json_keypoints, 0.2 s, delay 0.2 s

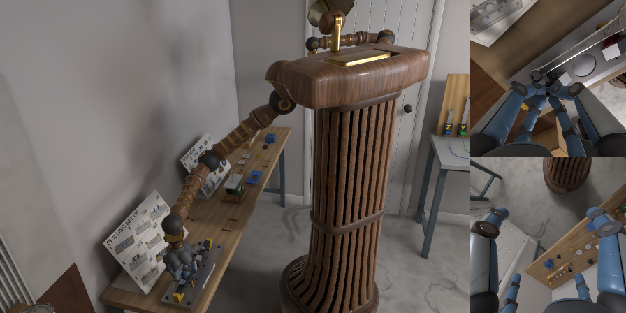R 498 -229 532, 0 0 -100, 71 71 -1, 195, tips 0 -110 179, 109 0 179, 0 109 179, -109 0 179. L -96 869 83, 0 0 -100, 82 -57 0, 14, tips 0 17 179, 17 0 179, 1 -16 179, -17 0 179. Base. Camera -1193 1048 1195, 82 -35 -46, -43 -90 -8
{"right": {"points": [498.0, -228.7, 651.5, 421.4, -305.4, 532.2, 573.7, -153.1, 530.9], "thumb": [0.0, -109.6, 178.9], "index": [109.4, 0.0, 179.0], "middle": [0.0, 109.4, 179.0], "ring": [-109.4, 0.0, 179.0]}, "left": {"points": [-95.1, 869.5, 203.1, -81.8, 859.7, 83.1, -109.4, 878.8, 83.1], "thumb": [0.0, 16.8, 179.3], "index": [17.5, -0.2, 179.4], "middle": [1.4, -16.4, 178.9], "ring": [-16.7, -0.5, 179.4]}, "base": [0.0, 0.0, 0.000]}

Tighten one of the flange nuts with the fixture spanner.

{"right": {"points": [498.0, -228.8, 651.4, 421.5, -305.5, 532.0, 573.8, -153.2, 530.9]}, "left": {"points": [-96.4, 869.7, 202.3, -94.9, 859.1, 82.4, -97.8, 878.9, 82.3], "thumb": [0.0, 13.7, 177.2], "index": [13.1, 1.8, 177.3], "middle": [-0.6, -13.4, 177.4], "ring": [-13.1, -1.8, 177.6]}}
